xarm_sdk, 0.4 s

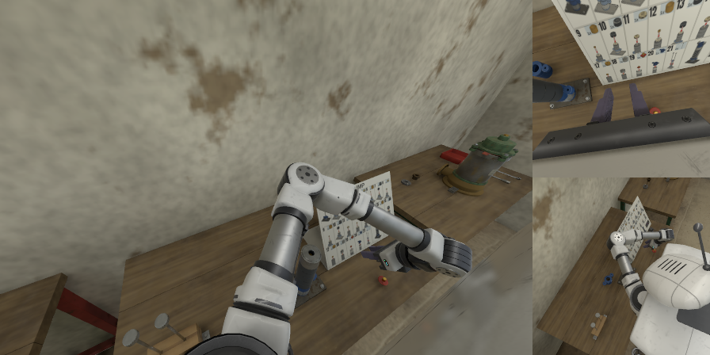R 378 -489 173, 58 0 -82, 0 -100 -1, 30. Base. Camera 247 -38 735, 71 -35 -61, -44 -90 0
arm.set_servo_cartesian([377.8, -489.3, 172.8, -179.6, -35.2, -0.2])
arm.set_gripper_position(230)
base.move(0.0, 0.0, 0.0)

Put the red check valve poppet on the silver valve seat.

arm.set_servo_cartesian([354.6, -515.5, 134.5, -179.7, -35.7, 18.1])
base.move(0.0, -0.2, 0.0)
